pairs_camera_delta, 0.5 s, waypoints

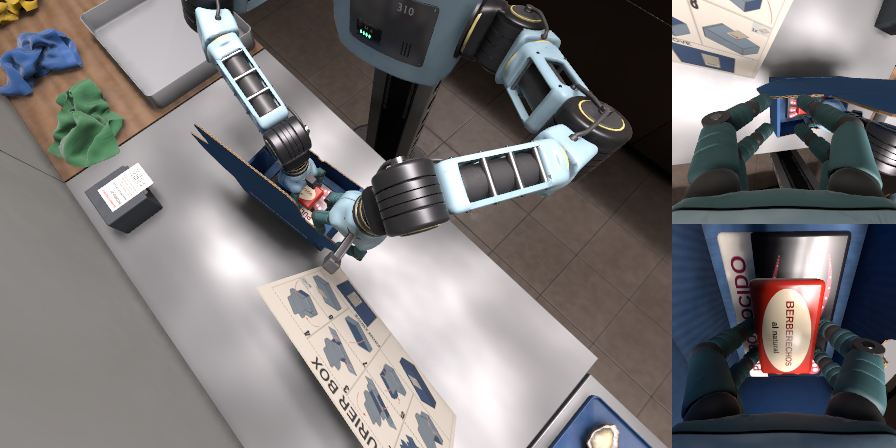R -83 -82 766, 2 31 95, 63 -74 22, 57, tips 19 -34 131, 19 39 131, -19 39 131, -19 -34 131. L 3 10 525, -33 16 93, -74 -66 -15, 25, tips 18 20 131, 19 -21 131, -19 -20 131, -19 20 131. Base. Camera 1577, -2 -31 -95

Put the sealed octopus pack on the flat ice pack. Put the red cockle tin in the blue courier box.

R: position x=-1 y=-14 z=-42 grip=+20 thumb thumb_x=+0 thumb_y=-12 thumb_z=+0 index index_x=+0 index_y=+9 index_z=+0 middle middle_x=+0 middle_y=+9 middle_z=+0 ring ring_x=+0 ring_y=-10 ring_z=+0 | L: position x=+0 y=+0 z=+0 grip=-18 thumb thumb_x=+0 thumb_y=-9 thumb_z=-3 index index_x=+0 index_y=+13 index_z=-4 middle middle_x=+0 middle_y=+13 middle_z=-4 ring ring_x=+0 ring_y=-11 ring_z=-4 | base forward=+0 left=+0 turn_left=+0.0
